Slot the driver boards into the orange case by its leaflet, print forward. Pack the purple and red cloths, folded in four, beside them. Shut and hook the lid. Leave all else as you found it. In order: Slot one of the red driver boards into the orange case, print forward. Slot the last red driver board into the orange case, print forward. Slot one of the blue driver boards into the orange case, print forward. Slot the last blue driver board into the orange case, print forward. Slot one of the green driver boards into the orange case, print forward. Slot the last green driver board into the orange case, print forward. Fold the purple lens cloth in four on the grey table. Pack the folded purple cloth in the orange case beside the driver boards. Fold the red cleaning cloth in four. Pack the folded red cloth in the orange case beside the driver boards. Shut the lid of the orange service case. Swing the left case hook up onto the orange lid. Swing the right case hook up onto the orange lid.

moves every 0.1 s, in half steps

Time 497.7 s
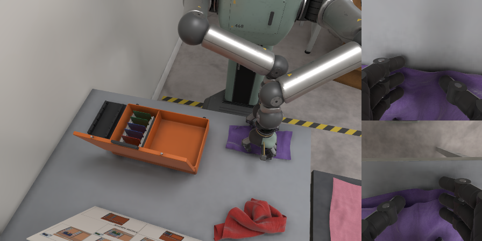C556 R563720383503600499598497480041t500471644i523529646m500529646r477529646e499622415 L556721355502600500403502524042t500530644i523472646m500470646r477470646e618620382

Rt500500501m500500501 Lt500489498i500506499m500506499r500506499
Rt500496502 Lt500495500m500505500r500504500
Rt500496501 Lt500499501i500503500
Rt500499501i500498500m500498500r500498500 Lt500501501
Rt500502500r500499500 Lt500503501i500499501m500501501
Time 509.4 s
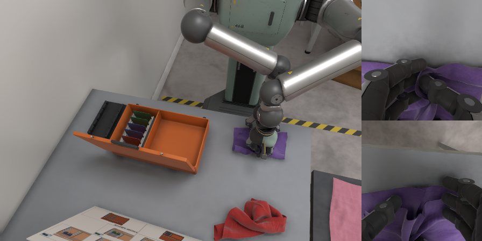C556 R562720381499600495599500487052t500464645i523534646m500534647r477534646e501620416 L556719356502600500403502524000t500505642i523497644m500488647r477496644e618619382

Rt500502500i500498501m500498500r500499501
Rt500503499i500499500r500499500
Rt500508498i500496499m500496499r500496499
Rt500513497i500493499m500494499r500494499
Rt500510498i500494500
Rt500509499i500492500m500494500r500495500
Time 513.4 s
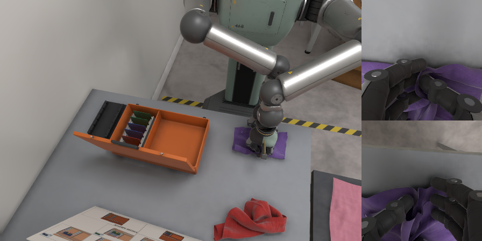C556 R562720381500600495599499487020t500481644i523520646m500518646r477518647e501621416 L556719356502600500403502524000t500505642i523497644m500488647r477496644e618619382

Rt500511496i500492498m500494498
Rt500508497i500493499m500495499r500495499
Rt500505498m500496499r500496499
Rt500504499i500496500m500497500
Ri500497500m500497500r500497500
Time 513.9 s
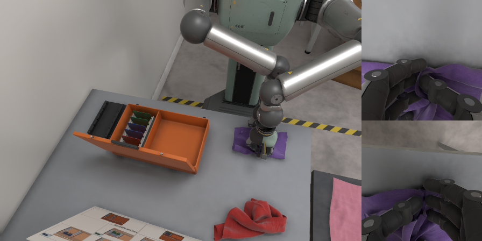C556 R562721381500600495599500487001t500493640i523511644m500511645r477510644e501621416 L556719356502600500403502524000t500505642i523497644m500488647r477496644e618619382

Ri500497500r500498500
Rt500502500i500497500m500497500r500498500
Rt500503500i500497500r500498500
Rm500497499r500498500
Ri500498500m500496499r500498500
Rt500504499i500498500m500495499r500498500
Ri500498500r500498500
Ri500498500
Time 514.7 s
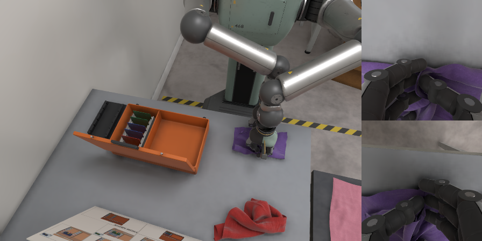C556 R562721381499600495599500487000t500494641i523505644m500511646r477506645e501621416 L556719356502600500403502524000t500505642i523497644m500488647r477496644e618619382

Rt500504499m500494499r500498500
Rt500505498m500494498r500498499
Ri500499500m500493498
Ri500498500r500498499
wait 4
R500500502 L500496502
R500496502 L500492502
R499488504500502500500 L500488502
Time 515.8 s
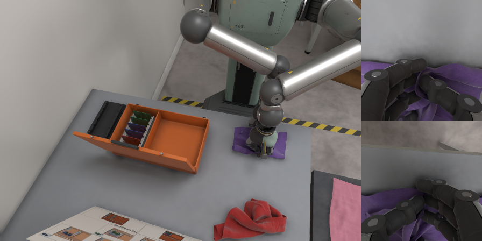C556 R562720381499600495599500487000t500495641i523503644m500511646r477504644e501620416 L556719356502600500403502524000t500505642i523497644m500488647r477496644e618618382

R501482504t500505498 L500484502500498500500
R501478504 L500482502502498500500
R501476504500502500500t500505498m500492497r500499500 L500482502
R500476502 L500482502
R500478502 L498482501500498502500
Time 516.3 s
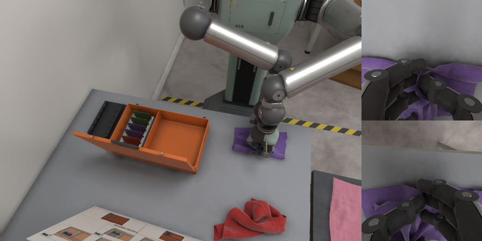C556 R562715381499600495599500485000t500496641i523503644m500511647r477503644e501618417 L556714355502600501403502523000t500505642i523497644m500488647r477496644e619616383

R499478504500502500500t500505498 L497482503
R499478504i500499500e501484506 L499482504502500500500
R499478504 L500482502502500500500
R501480504500502500500 L500482502
R501484502t500505498m500491497r500499500 L500486502
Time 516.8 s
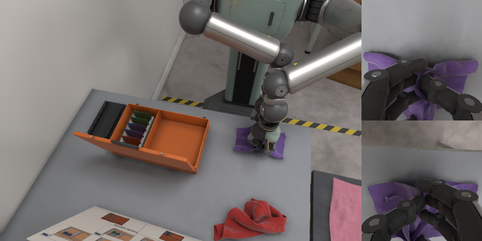C556 R562710382499600495599500484000t500496642i523502644m500511647r477503644e501614418 L556710355501600501402500522000t500505642i523497644m500488647r477496644e620615383

R500488502 L500492502500498500500
hold
Rt500505498i500499500 L500498502500500500500
Rm500492497r500499500
Rt500505498
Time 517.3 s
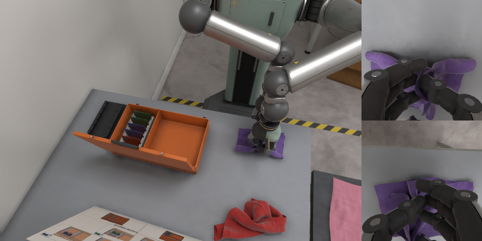C556 R562709382499600495599500484000t500497641i523501644m500510647r477502644e501613418 L556709355501600502402500522000t500505642i523497644m500488647r477496644e620614384

hold
Rt500503498i500501500m500493497r500501500
Rt500492502i500511502m500503499r500511502 L499500504
R499500504t500478504i500520503m500517500r500521503 L499502504
Rt500466503i500532502m500523500r500532502 L498504501
R499502504m500520500 L498506501
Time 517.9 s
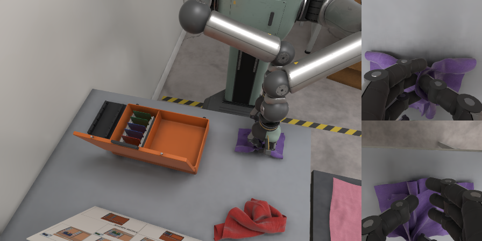C556 R562709382499600495599500484023t500482645i523519647m500522647r477520647e501613418 L556710355501600502402500522000t500505642i523497644m500488647r477496644e620615383

R499502504i500517500m500514500 L500510502
R501502504t500491500r500507500 L501510502
R501502504 L500508502
R501502506 L499508504
R499502506 L499510504
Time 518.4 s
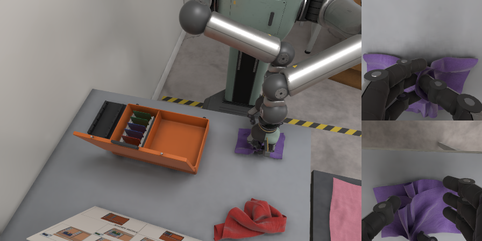C556 R563710382499600495599500484055t500463645i523535647m500536647r477535647e501614418 L556713355501600502402500522000t500505642i523497644m500488647r477496644e619616383

R499502504 L499510504
R499502504 L500508502
R501502506 L500508502
R501502506 L500508502
L500508502
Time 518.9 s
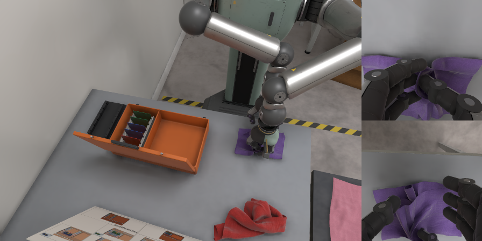C556 R563711383499600495599500484055t500463645i523535647m500536647r477536647e501614418 L556716356501600502402500522000t500505642i523497644m500488647r477496644e619618382

R499500504
L500502502
R500500502
hold
hold
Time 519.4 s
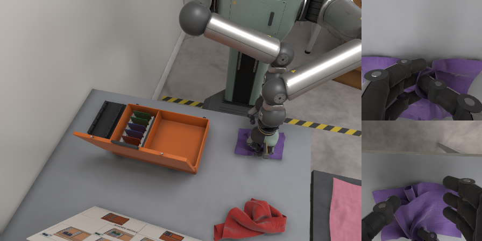C556 R563711383499600495599500484055t500463645i523535647m500536647r477536647e501615418 L556717355501600502402500522000t500505642i523497644m500488647r477496644e619618382

R498498501498502500500t500501500i500499500m500499500r500499500
R498498500t500504500i500495500m500496500r500496500 L497498503502500500500
R499502494500504500500t500505500m500495500r500495500 L497498503504500499500
R500504492500506500500t500505500i500494500m500495500r500495500 L500500502507500497500
R498506491500508500500t500505500i500494500m500495500r500495500 L500500500509500498500
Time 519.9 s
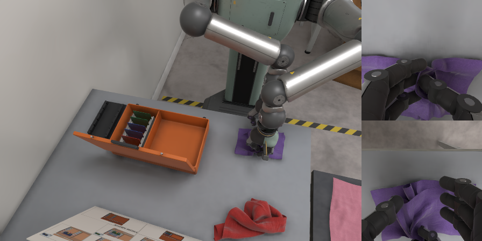C556 R563712382499600495598500480046t500467645i523530647m500531647r477531647e501615417 L556717355501600506402500522000t500505642i523497644m500488647r477496644e618619382

R498506489500508500500t500502500i500499500m500499500r500499500 L500500502509500498500
R498508491500506500500t500505499i500498499m500497499r500498499 L500498502509500498500
R499508494500506500500t500502500i500498500m500498500r500499500 L500498502509500498500
R497510493498508500500t500502500i500498500 L498500501509500498500
R497512493498508500500t500507499i500496500m500496500r500496500 L498500501507500497500
